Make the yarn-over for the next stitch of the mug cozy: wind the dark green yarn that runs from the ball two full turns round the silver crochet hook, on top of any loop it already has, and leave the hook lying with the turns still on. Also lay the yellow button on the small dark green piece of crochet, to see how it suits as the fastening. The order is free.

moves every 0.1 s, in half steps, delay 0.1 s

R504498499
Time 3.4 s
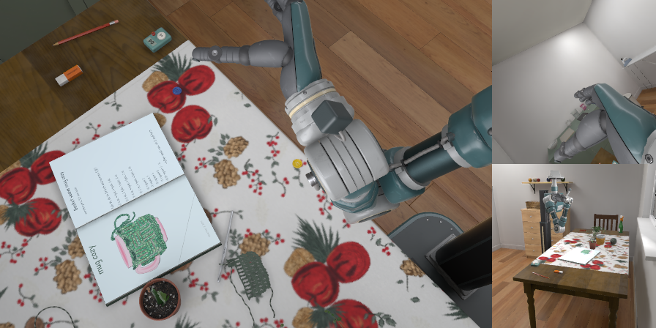C568 R494604337410499544542468585096t515488623i521606624m504606625r487607622l472604602e550691311

Rm500498500
Ri498500500m500481499r500489501l500498501
Ri496500500m500456485r500458494l502476507
Ri495500500m502444462r502436467l506446496
Rm502457456r503447447l507438468
Ri498500500m502480467r502475452l504460454
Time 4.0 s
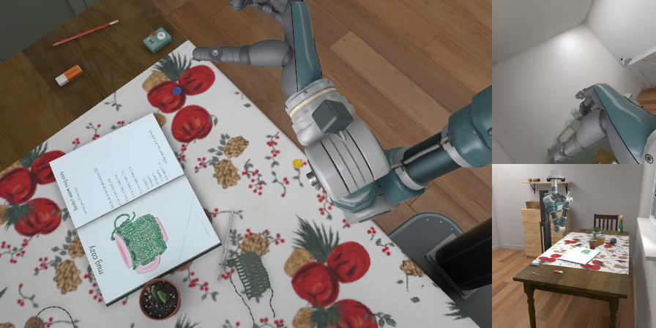C568 R494604337410499544542468585076t515488623i517605624m505554601r488552605l476565606e550691311

Rm501495486
Rm500498493l501500485
Rm500500495r500500498l501500497
R503498500501500502500l501500498
R503494500504500505500
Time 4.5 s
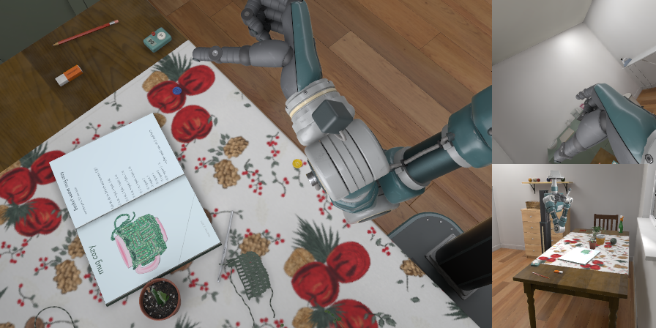C568 R494604337410499544542468585071t515488623i516605624m506543575r490540567l479539563e550691311

R504488499507502510500r500500499l500500498
R507482500512502516500l500500498e510508517
R508476497518500521500e516510523
R507470493523498525500e519512533
R507464485530494530500e522512544
